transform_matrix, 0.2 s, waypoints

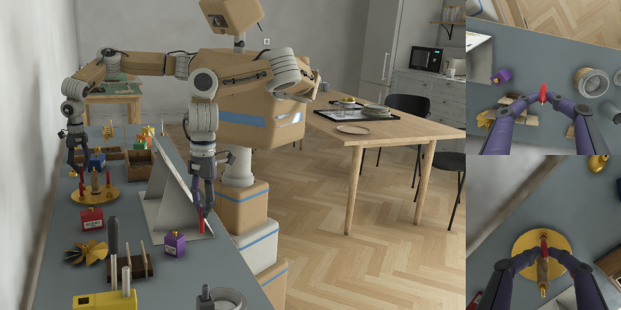R 435 -410 97, -3 0 -100, -96 -29 3, 7, tips 0 -10 145, 0 13 146. L 488 329 203, -1 0 -100, 26 97 0, 7, tips 0 11 146, 0 -12 146. Base. Camera 1120 1021 653, -69 -65 -31, -69 72 3
right matrix: 0.290 -0.956 -0.033 0.435 -0.957 -0.290 -0.004 -0.410 -0.005 0.033 -0.999 0.097; gripper: 0.007; thumb: 0.000 -0.010 0.145; index: 0.000 0.013 0.146
left matrix: -0.966 0.258 -0.005 0.488 0.258 0.966 -0.001 0.329 0.005 -0.002 -1.000 0.203; gripper: 0.007; thumb: 0.000 0.011 0.146; index: 0.000 -0.012 0.146
base: 0.000 0.000 0.000

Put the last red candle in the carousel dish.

right matrix: 0.281 -0.959 -0.031 0.435 -0.960 -0.281 -0.005 -0.410 -0.004 0.031 -0.999 0.093; gripper: 0.000; thumb: 0.000 0.005 0.138; index: 0.000 -0.010 0.134
left matrix: -0.966 0.258 -0.006 0.488 0.258 0.966 0.000 0.329 0.005 -0.002 -1.000 0.203; gripper: 0.000; thumb: 0.000 -0.004 0.139; index: 0.000 0.014 0.132
base: 0.000 0.000 0.001
